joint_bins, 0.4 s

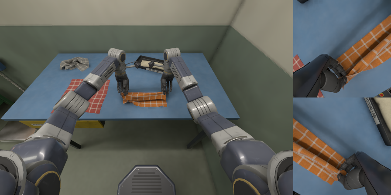R joints 0 64 -27 41 26 -105 16, 568 -112 920, -67 -2 -75, 75 3 -67, 0, tips 16 44 122, 20 58 125, 4 55 123, -12 52 122, -27 54 109. L joints 13 68 -56 47 52 -102 23, 555 135 923, -67 3 -74, -74 3 67, 0, tips 16 -43 122, 20 -57 125, 4 -57 125, -12 -53 122, -27 -55 109. Torso joints 608. Base. Head 0 52. Camera 110 0 1462, 61 0 -79, 0 -100 0

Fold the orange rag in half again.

128 130 127 126 125 140 127 0 128 128 128 128 128 128 128 128 128 128 128 128 128 128 128 128 129 129 126 123 141 126 0 128 128 128 128 128 128 128 128 128 128 128 128 128 128 128 128 128 128 128 128 128
